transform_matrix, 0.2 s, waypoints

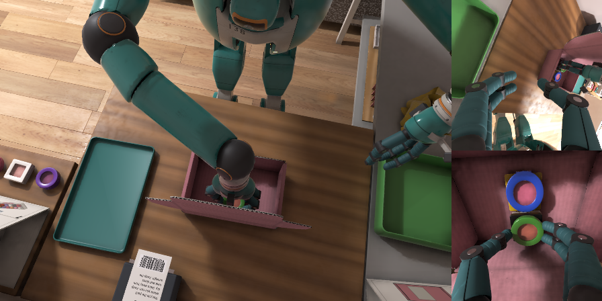R 556 1 45, 7 1 -100, 3 100 1, 46, tips 0 -32 145, 12 32 147, -12 31 146. L 457 298 172, 31 -43 -85, 28 -81 52, 34, tips 0 26 146, 12 -25 146, -12 -24 147. Base. Camera 751 19 817, -39 -6 -92, -14 99 -1
right matrix: -0.997 0.033 0.067 0.556 0.034 0.999 0.008 0.001 -0.066 0.011 -0.998 0.045; gripper: 0.046; thumb: 0.000 -0.032 0.145; index: 0.012 0.032 0.147; middle: -0.012 0.031 0.146
left matrix: 0.906 0.283 0.314 0.457 0.401 -0.808 -0.431 0.298 0.132 0.516 -0.846 0.172; gripper: 0.034; thumb: 0.000 0.026 0.146; index: 0.012 -0.025 0.146; middle: -0.012 -0.024 0.147
base: 0.000 0.000 0.000

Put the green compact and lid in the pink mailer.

right matrix: -0.997 0.033 0.068 0.556 0.034 0.999 0.009 0.000 -0.067 0.011 -0.998 0.045; gripper: 0.032; thumb: 0.000 -0.024 0.144; index: 0.012 0.026 0.146; middle: -0.012 0.025 0.145
left matrix: 0.906 0.283 0.313 0.457 0.401 -0.808 -0.431 0.298 0.131 0.516 -0.846 0.172; gripper: 0.027; thumb: 0.000 0.020 0.146; index: 0.012 -0.021 0.146; middle: -0.012 -0.019 0.147
